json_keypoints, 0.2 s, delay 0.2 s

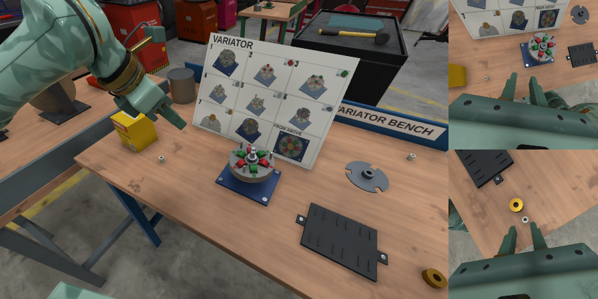R 290 -475 66, 28 38 -88, 80 -60 0, 29. L 422 194 269, 39 -32 -86, -64 -77 -1, 27. Base. Camera 120 18 519, 68 16 -72, 23 -97 0
{"right": {"points": [255.9, -521.1, 171.9, 270.1, -460.6, 66.4, 309.5, -489.8, 66.3]}, "left": {"points": [375.5, 232.5, 372.4, 407.5, 176.5, 268.6, 437.3, 212.3, 268.9]}, "base": [0.0, 0.0, 0.000]}

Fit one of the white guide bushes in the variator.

{"right": {"points": [256.3, -521.4, 166.6, 270.5, -462.1, 60.4, 309.9, -491.4, 60.6]}, "left": {"points": [376.1, 232.9, 372.1, 408.1, 176.9, 268.3, 437.9, 212.7, 268.6]}}
